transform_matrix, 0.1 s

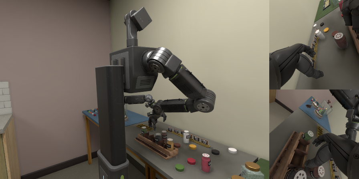R 247 65 943, 2 0 -100, 28 96 1, 58, tips 13 4 105, 20 74 105, 5 74 106, -8 34 55, -17 32 50. L 393 144 949, 0 1 -100, -59 81 0, 59, tips 13 -4 104, 20 -75 105, 5 -75 105, -8 -34 55, -18 -32 50. Base. Camera -426 -726 1341, 55 83 -11, 83 -56 -3
right matrix: -0.960 0.280 0.020 0.247 0.280 0.960 0.003 0.065 -0.018 0.008 -1.000 0.943; gripper: 0.058; thumb: 0.013 0.004 0.105; index: 0.020 0.074 0.105; middle: 0.005 0.074 0.106; ring: -0.008 0.034 0.055; little: -0.017 0.032 0.050
left matrix: -0.809 -0.587 0.004 0.393 -0.587 0.809 0.007 0.144 -0.007 0.003 -1.000 0.949; gripper: 0.059; thumb: 0.013 -0.004 0.104; index: 0.020 -0.075 0.105; middle: 0.005 -0.075 0.105; ring: -0.008 -0.034 0.055; little: -0.018 -0.032 0.050
base: 0.000 0.000 0.000

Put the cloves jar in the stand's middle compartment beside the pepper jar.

right matrix: -0.999 -0.039 0.009 0.252 -0.039 0.999 0.004 -0.016 -0.009 0.004 -1.000 0.950; gripper: 0.059; index: 0.020 0.075 0.105; middle: 0.005 0.075 0.106
left matrix: -0.931 -0.366 0.006 0.351 -0.366 0.931 -0.003 0.070 -0.004 -0.005 -1.000 0.944; index: 0.020 -0.074 0.105; middle: 0.005 -0.076 0.105; little: -0.017 -0.033 0.050
